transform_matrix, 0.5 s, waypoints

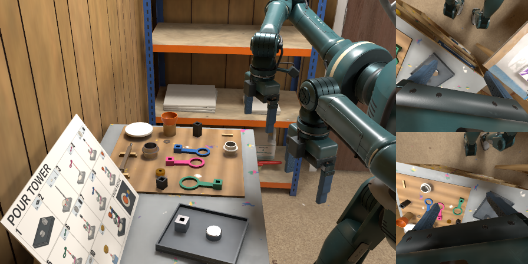R 311 -277 233, 0 0 -100, 0 100 0, 110. L 352 6 222, 0 0 -100, 0 100 0, 110. Base. Camera 848 605 754, -33 -81 -49, -93 37 1
right matrix: -1.000 0.001 0.000 0.311 0.001 1.000 0.001 -0.277 0.000 0.001 -1.000 0.233; gripper: 0.110
left matrix: -1.000 0.000 0.000 0.352 0.000 1.000 0.000 0.006 0.000 0.000 -1.000 0.222; gripper: 0.110
base: 0.000 0.000 0.000

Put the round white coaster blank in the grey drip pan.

right matrix: -1.000 0.001 0.001 0.311 0.001 1.000 0.001 -0.277 -0.001 0.001 -1.000 0.233
base: 0.055 -0.002 0.230
